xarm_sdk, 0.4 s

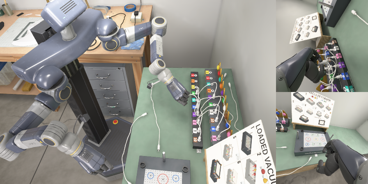R 439 -354 258, 5 25 -97, 99 -17 0, 17, tips 17 25 106, 17 69 108, 7 44 74, -10 40 66, -22 39 59. L 576 148 156, 52 36 -77, -65 75 -8, 0, tips 18 -37 105, 18 -59 107, 7 -45 62, -10 -42 56, -22 -42 51. Base. Camera 792 -530 1032, -41 53 -74, 85 51 -11
right.set_servo_cartesian([438.6, -353.5, 258.1, 179.8, -15.0, 80.3])
right.set_gripper_position(147)
right.move_thumb(16.7, 24.9, 106.4)
right.move_index(17.3, 69.4, 107.8)
right.move_middle(6.5, 43.5, 74.0)
right.move_ring(-9.9, 39.9, 65.8)
right.move_little(-21.6, 39.2, 59.5)
left.set_servo_cartesian([576.0, 148.0, 156.1, -173.7, 39.0, -135.1])
left.set_gripper_position(0)
left.move_thumb(17.6, -37.4, 105.1)
left.move_index(18.5, -58.9, 107.2)
left.move_middle(6.7, -44.8, 62.4)
left.move_ring(-10.4, -42.4, 55.7)
left.move_little(-22.0, -41.8, 50.7)
base.move(0.0, 0.0, 0.0)

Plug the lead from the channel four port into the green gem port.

right.set_servo_cartesian([438.9, -353.3, 258.0, 179.9, -15.0, 80.3])
right.set_gripper_position(152)
right.move_thumb(16.6, 24.3, 106.0)
right.move_index(17.3, 70.1, 107.7)
right.move_middle(6.6, 43.8, 73.7)
right.move_ring(-9.9, 39.8, 65.8)
right.move_little(-21.4, 39.3, 59.5)
left.set_servo_cartesian([657.1, 231.7, 142.0, -177.0, 61.0, -142.1])
left.move_thumb(18.9, -47.2, 99.8)
left.move_index(20.4, -49.8, 102.7)
left.move_middle(6.8, -44.9, 62.4)
left.move_ring(-10.6, -42.6, 55.4)
left.move_little(-21.6, -41.8, 50.6)
